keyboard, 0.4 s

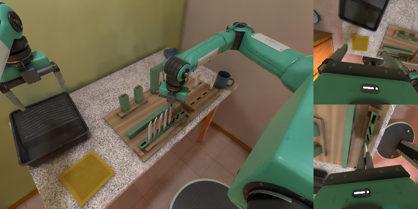R 81 539 476, 0 100 0, 94 0 -33, 4. L -330 349 348, 0 100 0, 69 0 72, 110. Camera 701, 2 74 68, 100 -3 0

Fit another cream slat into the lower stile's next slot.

R> a1 f5 x4
